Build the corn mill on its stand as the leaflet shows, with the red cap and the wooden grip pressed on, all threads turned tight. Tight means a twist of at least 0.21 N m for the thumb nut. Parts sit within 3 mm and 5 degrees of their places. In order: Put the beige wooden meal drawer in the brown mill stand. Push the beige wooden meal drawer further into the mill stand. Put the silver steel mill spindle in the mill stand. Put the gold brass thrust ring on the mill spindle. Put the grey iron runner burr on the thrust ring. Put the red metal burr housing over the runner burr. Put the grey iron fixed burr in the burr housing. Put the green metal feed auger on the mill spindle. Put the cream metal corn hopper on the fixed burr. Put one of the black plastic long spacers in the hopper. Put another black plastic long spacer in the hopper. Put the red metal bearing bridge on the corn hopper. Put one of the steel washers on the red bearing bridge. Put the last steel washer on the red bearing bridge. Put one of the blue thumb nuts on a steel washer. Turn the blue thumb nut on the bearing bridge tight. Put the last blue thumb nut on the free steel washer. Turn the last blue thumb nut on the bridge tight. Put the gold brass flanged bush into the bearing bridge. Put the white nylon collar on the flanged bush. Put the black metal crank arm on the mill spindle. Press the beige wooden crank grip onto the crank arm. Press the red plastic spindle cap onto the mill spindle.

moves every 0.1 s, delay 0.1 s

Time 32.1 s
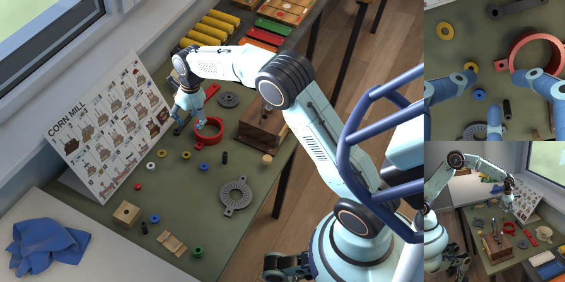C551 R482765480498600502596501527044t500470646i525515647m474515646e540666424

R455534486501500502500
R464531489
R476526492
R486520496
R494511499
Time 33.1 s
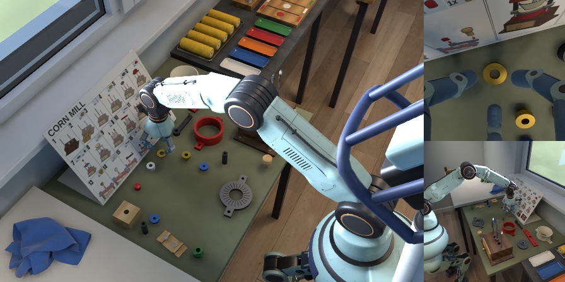C551 R459786472497600503596503527044t500470646i525515647m474515646e525685425

R500507501
R500513501500500501500
R500516500
R500516500
R500512500
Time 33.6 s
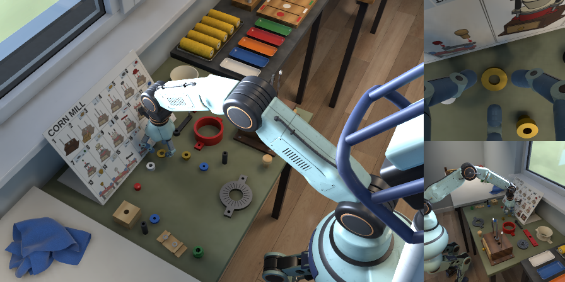C551 R459790472496600502596504527044t500470646i525515647m474515646e524687426

R501509500
hold
R500501500
Rm500500501
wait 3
Rt500504500i496497500m504497500
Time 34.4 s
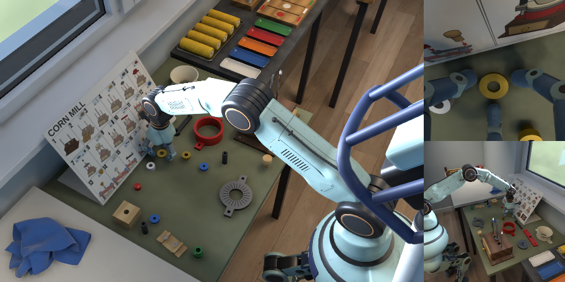C551 R460794472496600502596503527044t500470646i525515647m474515646e523689426

hold
Rt500504500i496497500
Rt500504500i495498500m504498500
Rt500504500i495498500m504498500
Rt500504500i495498500
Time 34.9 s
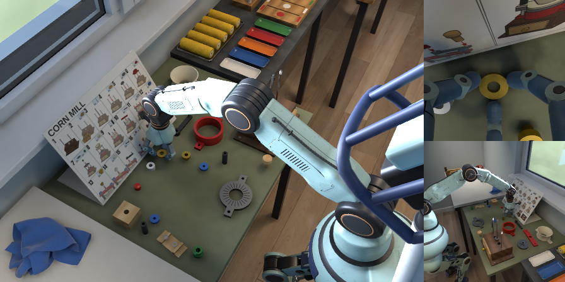C551 R460794472496600502596503527033t500475646i520512647m479512646e523689426

Rt500504500i496497500m504498500
Rt500504501i496497500
Rt500504500i500500499m503498500
Rt500501499i496498498m502499499
Rt500504497i492495496m506496497
R500502500
Rt500504498m506496497
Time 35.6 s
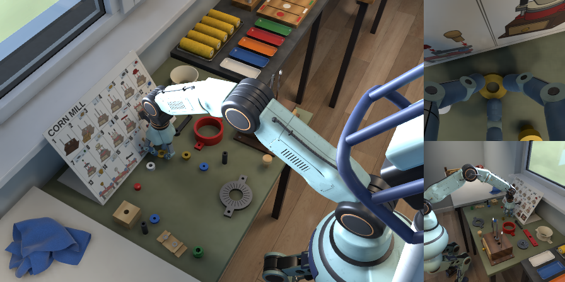C551 R460794472496600503596504527023t500480646i515509646m482510646e523689426

hold
R500501500t500504499i494497497m506497498
Rt500505499i492496497m507497498
Rt500506498i491495496m508496497
hold
Rm508495496
R500500500
R500489500
R503475501500501500500
R516466505500504500500
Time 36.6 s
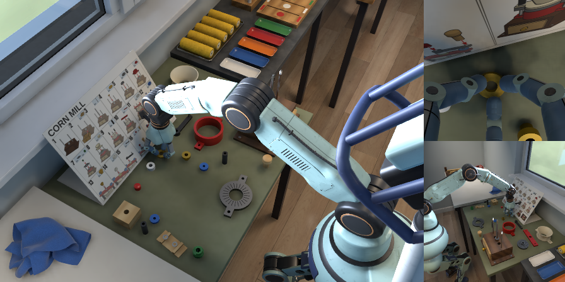C551 R460792472496600502596504527018t500482646i514507646m485509645e524687426

R530463510500506500500
R539464513499508500500
R545467515499510499500
R548468516500512499500
R548468516500513499500
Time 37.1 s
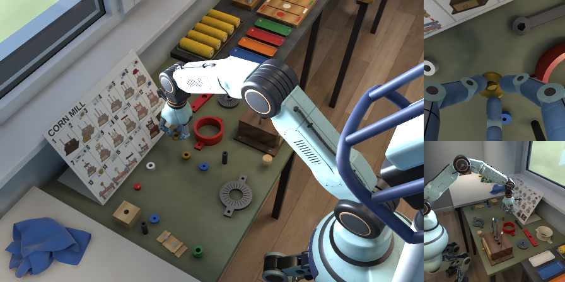C551 R473775477495600503598504517018t500482646i514507646m485509645e536671424

R548468516500513499500
R547470516500513499500
R547470515499514499500
R547469515499514499500
R548468516500514499500
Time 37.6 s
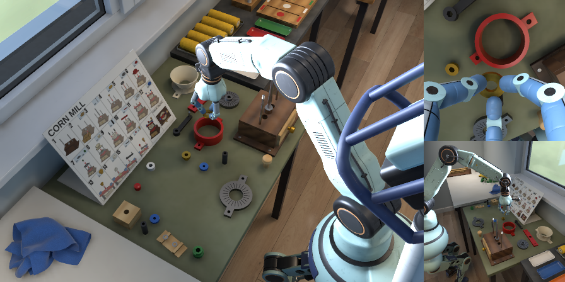C551 R500758485496600504600504492018t500482646i514507646m485509645e551657421

R548468516500514499500
R546467516500513499500
R546465516500513499500
R545465516500512500500
R545466516500510500500
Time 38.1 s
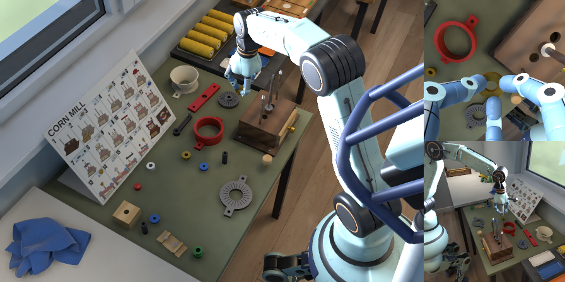C551 R528738495497600504593504464018t500482646i514507646m485509645e563649418

R543473515500508499500
R538483512500506499500
R527496509500504499500
R517504505500502499500
R508505503500501499500
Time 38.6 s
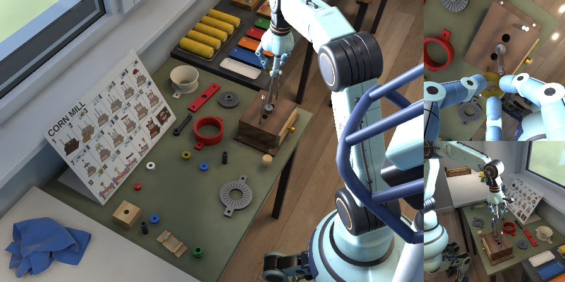C551 R548726502497600505588505452018t500482646i514507646m485509645e571646417

R502502501
hold
hold
R500504499
R500508498
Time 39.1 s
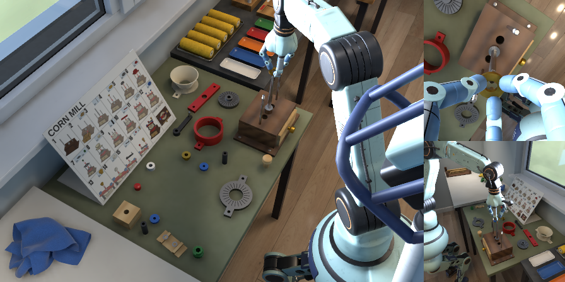C551 R551728503498600505587504451018t500482646i514507646m485509645e571646418

R500512499
R500515500499500499500
R500521500
R500526500500500500500
R500530500
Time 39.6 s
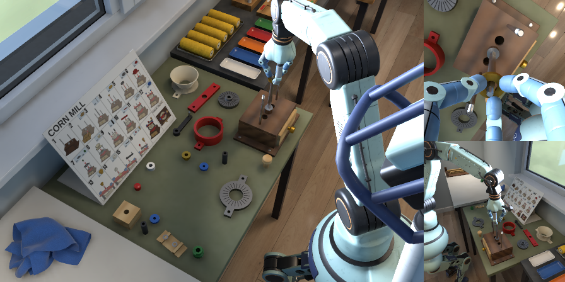C551 R551737502499600503587502451018t500482646i514507646m485509645e570647420

R500531500
R500530500
R500527500
R500522500
R500515500m508496496
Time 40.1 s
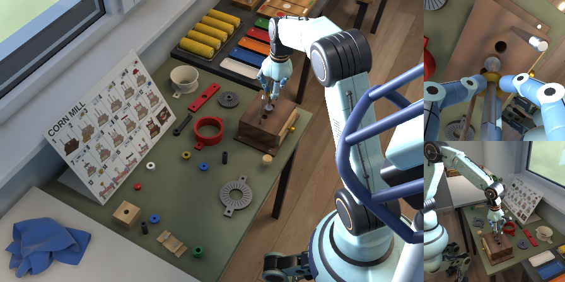C551 R551753503499600504587502451018t500482646i514507646m485509645e568650425

R500508499t500503498i495498497m505498498
Rt500497500i503502499m498501500
Rt500493501i508505501m493504501
Rt500492501i509506501m492505501
Rm494504501
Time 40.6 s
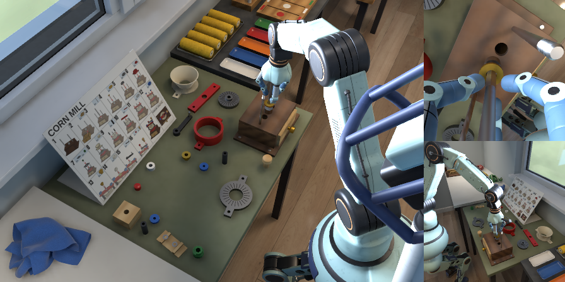C551 R551756502499600504587503451026t500478646i517510646m482510646e568651426

hold
hold
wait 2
R500487500t500488500i511506500m489506500
R500472501500499500500t500476500i521512500m479512500
R500461500500497500500i519511500
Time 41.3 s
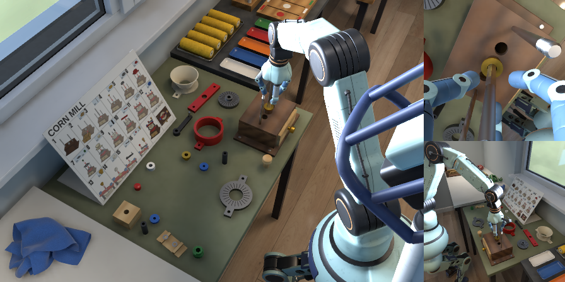C551 R551754502499600504587503451040t500472646i524514646m476514646e568651425

R500457500500496500500t500487500
R500458501499495499500
R499464502499495499500m498501500
R494471506499496500500
R488477510499495500500
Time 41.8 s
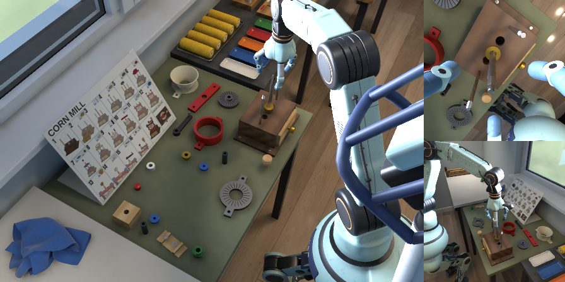C551 R551732503499600504591502458083t500450647i543525646m457525646e570647419

R482493515499494500500
R477508520500494500500
R474522523500493499500
R471533525499491499500
R471540525499490500500
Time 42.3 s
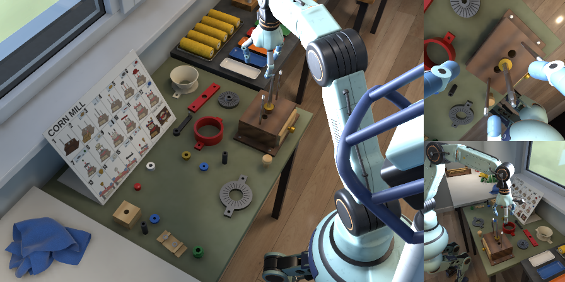C551 R540731512500600502595501468084t500450647i543525646m457525646e566654429

R471543525500489500500
R471546525500489500500
R473547525500490501500
R476550524500490501500
R480550522500491500500
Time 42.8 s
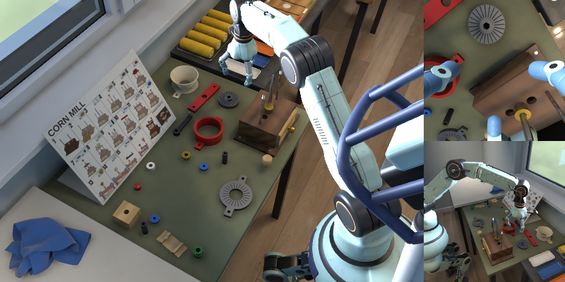C551 R524755525501600500599499488084t500450647i543525646m457525646e556674447

R485550519500492500500
R492543514501494501500
R496534509501496501500
R499522505
R500511503
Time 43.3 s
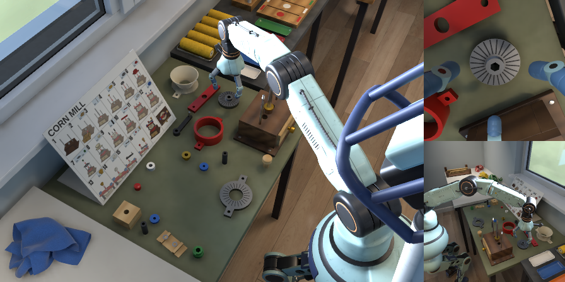C551 R517777534501600499600499500084t500450647i543525646m457525646e551694458

hold
hold
hold
R500509500
R500518500500499500500
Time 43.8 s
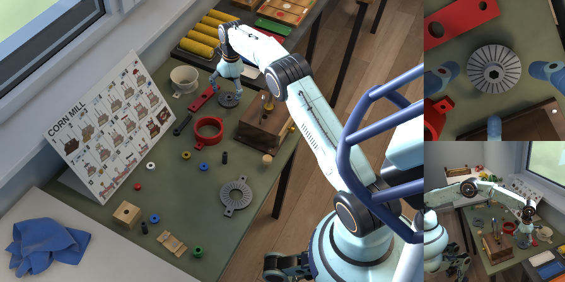C551 R517782535500600500600500501084t500450647i543525646m457525646e551696459

R500523500
R500522500
R501518499
R500512500
R500506500
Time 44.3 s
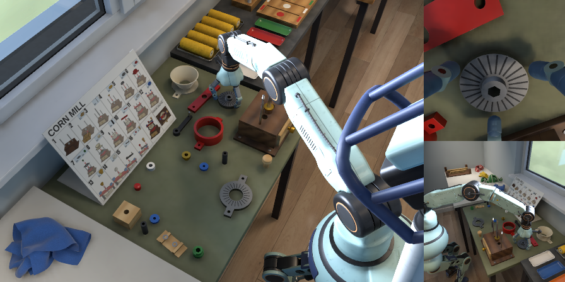C551 R517792535501600500600499502084t500450647i543525646m457525646e550701460

hold
hold
Rt500506500i495497500m505497500
Rt500512500i490494500m510494500
Rt500512500i490494500m510494500
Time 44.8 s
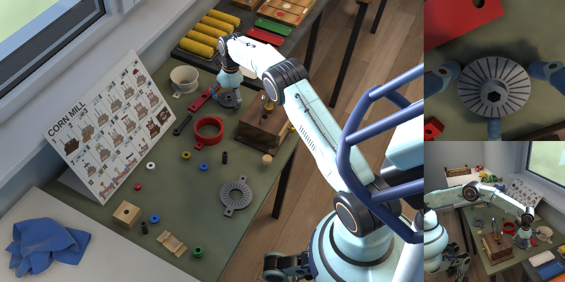C551 R517794535500600500600500502082t500451647i542525646m457525646e550702461

Rt500505499i492496499m507496499
Rt500517495i477487493m521488494
Rt500529490i464479484m534480485
Rt500532489i461477482m537479483
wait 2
R501486499t500530490m537478483
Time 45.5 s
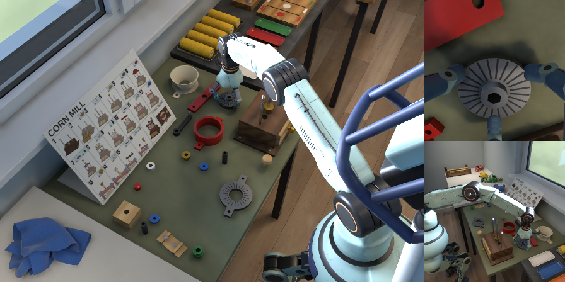C551 R517794535500600500600500502069t500458646i537521646m463521646e550702461

R501471499
R501454498
R502443496
R503438495
R503440494499499500500
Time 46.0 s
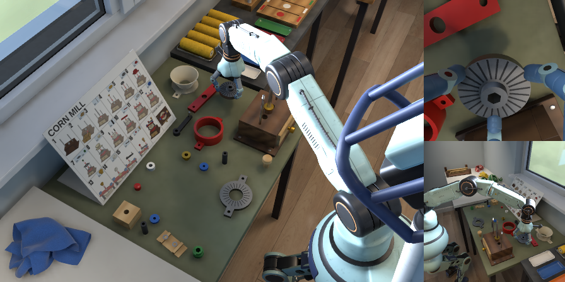C551 R518776534500600500600500502069t500458646i537521646m463521646e552692457

R502439495499494500500
R504440495500490500500
R511445489500486500500
R520450481500483500500
R529457473500482500500
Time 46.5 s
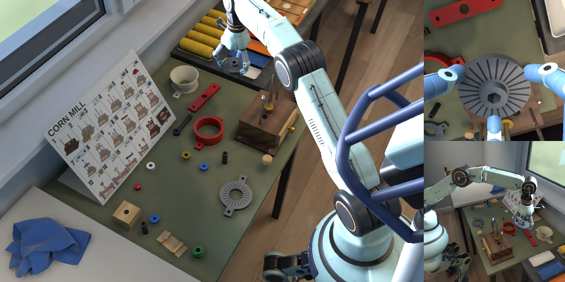C551 R521745530500600500599500516069t500458646i537521646m463521646e556678451

R535465467499482500500
R538469464499482500500
R538473464500484499500
R535482466500487499500
R530491469499490499500
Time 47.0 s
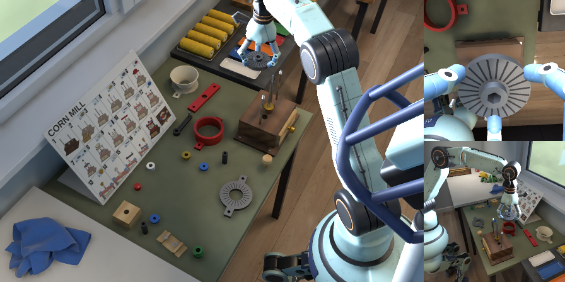C551 R540727513500600500588500547069t500458646i537521646m463521646e566655431

R522501478499494500500
R513507487499497500500
R505506495
hold
hold
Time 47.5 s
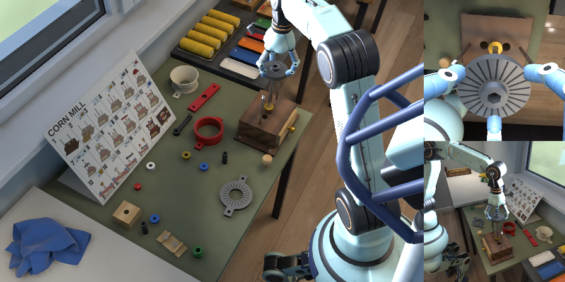C551 R550727503499600499582501557069t500458646i537521646m463521646e570648421

hold
R500502500500499499500
R499507501
R499511501
R500513500500499499500
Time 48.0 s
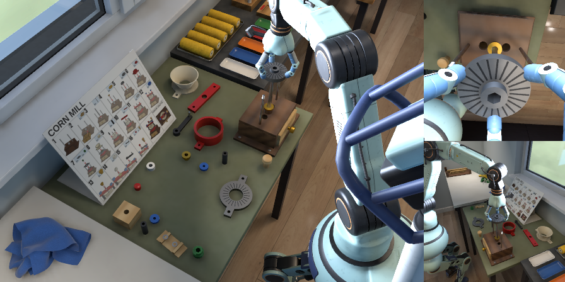C551 R550730503501600499582500557069t500458646i537521646m463521646e570648421

R500514500
R500516500
R501518500
R501519499
R500522499
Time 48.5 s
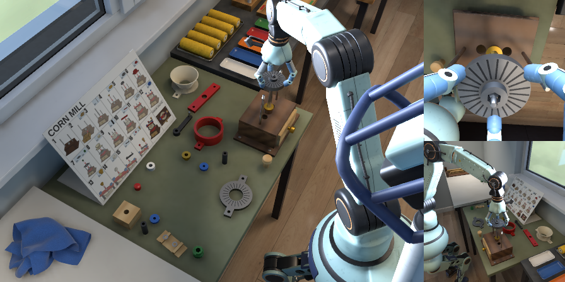C551 R550740503501600499581499558069t500458646i537521646m463521646e569650424

R500525500
R500522500
R500517500
R500512499
R500509499
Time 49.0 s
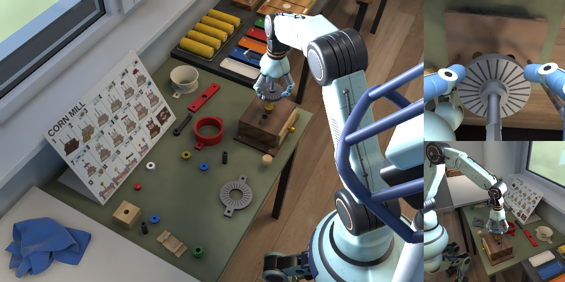C551 R550752503501600499581499558069t500458646i537521646m463521646e567652427

R500507500
R500508500t500523493i471483489m529483489
Rt500508499i490494498m511494498
R500500500t500499500i501500500m499500500
Rt500497500i503501500m497502500
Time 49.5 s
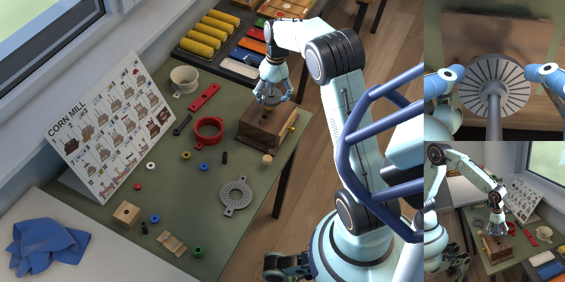C551 R550756503501600499581499558070t500457646i538522646m463522646e567653429

Rt500496500i503502500m496502500
hold
hold
hold
Rt500499500
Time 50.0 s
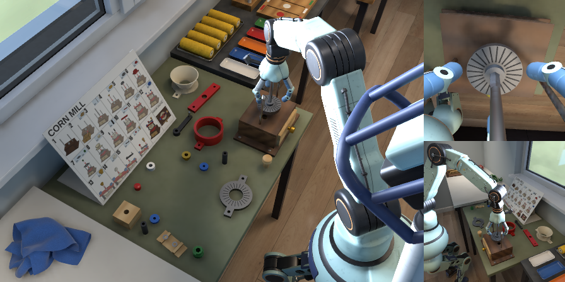C551 R550756503501600499581499558079t500452646i541524646m459524647e567653429

Ri501500500
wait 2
R500486499t500488500i510506500m490506500
R496475495t500486500i512507500m488507500
R483485480500501500500
R469502466
R461515462500502500500
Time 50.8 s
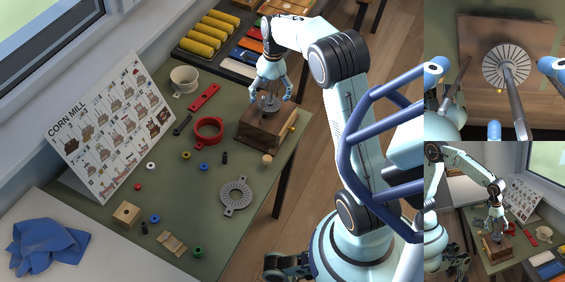C551 R545750497501600499582499557105t500439646i552530647m448530647e567650424

R458523465500502501500i501501500m499501500
R454527477500502501500
R450529490500503501500
R448529506
R448528518500502501500
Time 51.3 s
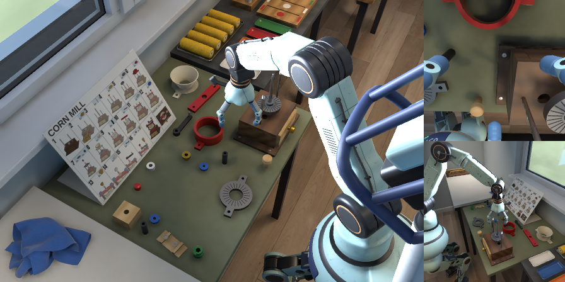C551 R523762484501600500584499554107t500438646i553531647m447531647e557653420

R454526522500502501500
R462524520500502501500
R475520514
R487517508
R495510504
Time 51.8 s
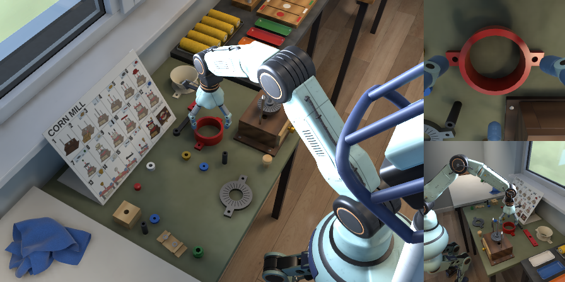C551 R500776493501600499586499551107t500438646i553531647m447531647e544669432

hold
R500500501
hold
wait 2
R500508500
R500516500
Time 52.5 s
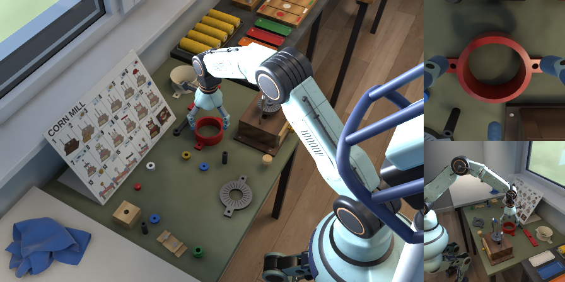C551 R499778494501600500586499551107t500438646i553531647m447531647e543671434

R500519501
R500518500
R500514500
R500510500
hold
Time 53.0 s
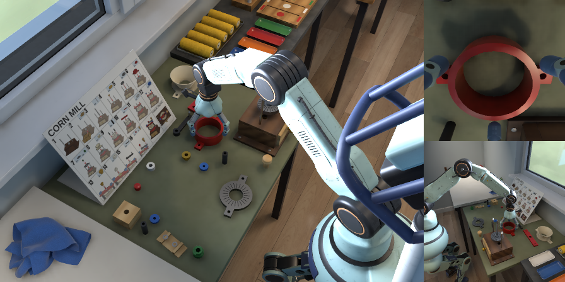C551 R499786494501600500586499551107t500438646i553531647m447531647e541675436

hold
Rt500507500i495497500m505497500
Rt500513500i490494500m510494500
Ri490494500m510494500
Rt500507500i491494500m510494500
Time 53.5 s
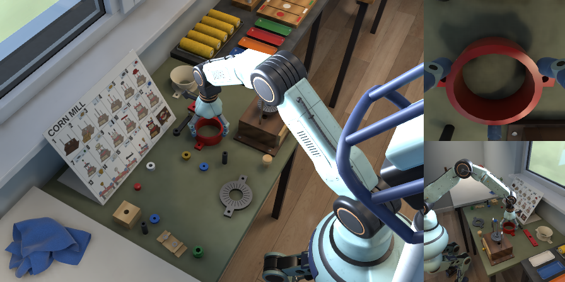C551 R499788494501600500586500551099t500443647i549529646m450529647e540676436

Rt500519499i474485497m527484497
Rt500532495i460476489m541475489
Rt500534494i459476488m542475488
Ri459477488
Rm541475488
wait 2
R500487500
R500472500
R500455500
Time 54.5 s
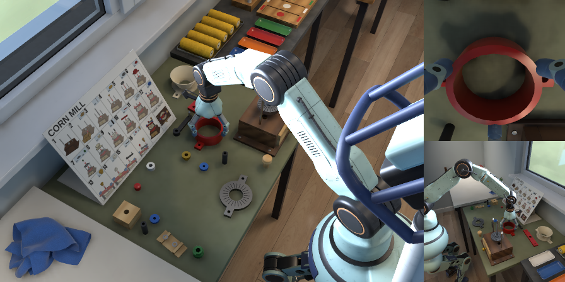C551 R499786494501600500586500552096t500444647i548528647m451529647e541675436

R500445500
R500440500
R501439500
R506440502
R514443503
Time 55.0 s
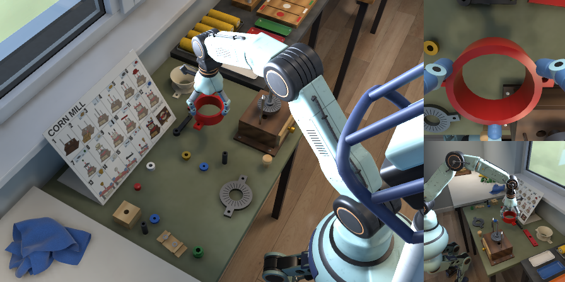C551 R499757494500600500586500552096t500444647i548528647m451529647e547664429

R525447505
R535452506
R544460507m541474488
R549467508
R552471509499500500500
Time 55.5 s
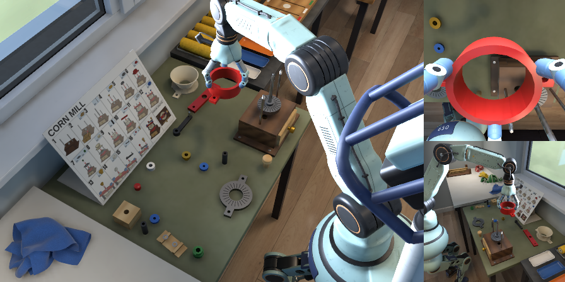C551 R515730497500600500586500551096t500444647i548528647m451529647e558654423

R554474510
R555482510
R554491509
R540508506
R524524504
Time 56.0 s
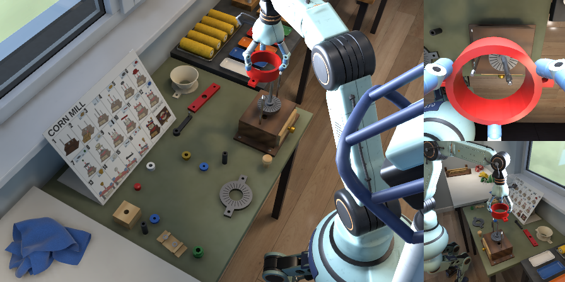C551 R544719502499600499586501552096t500444647i547528647m451528647e569648420

R510526502
R502520500
R500510499
R500503500
hold
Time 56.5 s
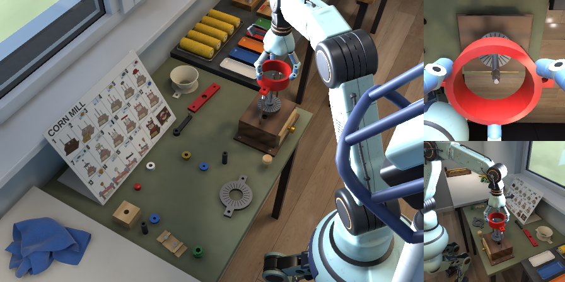C551 R550730503500600499586501552096t500444647i547528647m451528647e570648422

hold
hold
R500501499501500500500m541473488
R499503499
R499504500
R500505500
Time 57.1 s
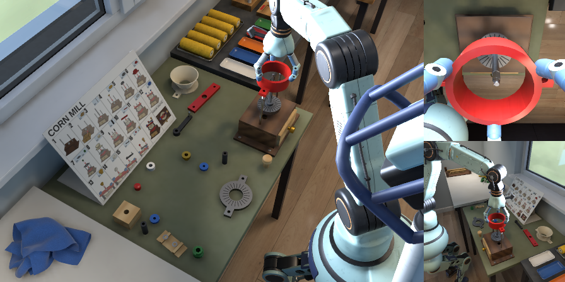C551 R550731503500600500586500552096t500444647i547528647m451528647e570648421

R500505500
R500504500
R500502500
Ri461476488
hold
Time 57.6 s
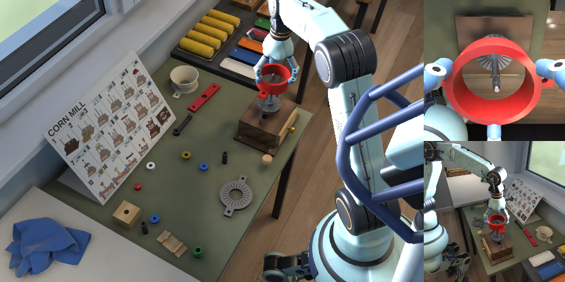C551 R550733503500600500586500552096t500444647i547528647m451528647e570649422

hold
R500504500
R500510500
R500515500
R501520500
R501527500
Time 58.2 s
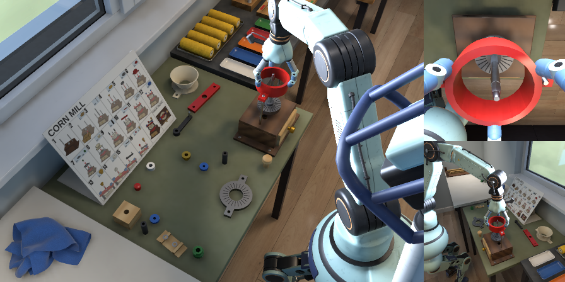C551 R550737503500600500586501552096t500444646i547528647m451529647e569649423

R499534499
R499530499501499499500i460476488m542476488
R499525499
R499519499
R500514500t500525497i469481494m532481494
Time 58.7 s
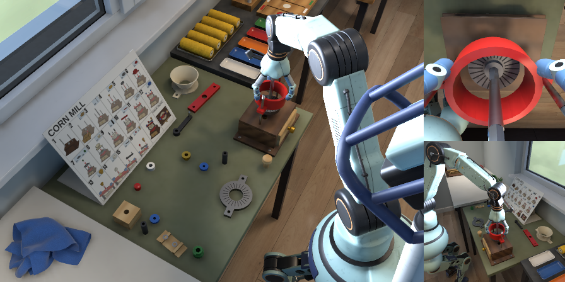C551 R550752503500600499585500552096t500444646i547528647m451529647e567652427

R500507500t500508500i489493500m511493500
Rt500499500i501500500m499500500
Rt500497500i503502500m498502500
Rt500497500i503502500m497502500
Rt500498500i502501500m498501500
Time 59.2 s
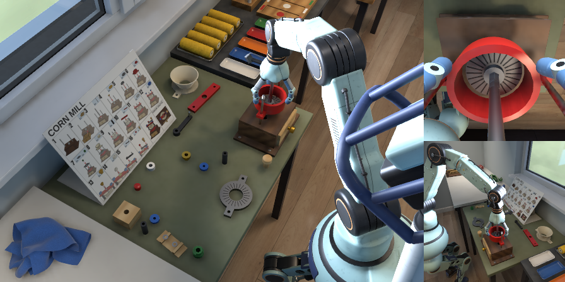C551 R550756503500600500585500552101t500442646i549529647m449530647e567653429

R500500500t500498500m500499500
hold
Rm501499500
hold
Ri501500500
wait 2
R500487499t500498500i502501500m498501500
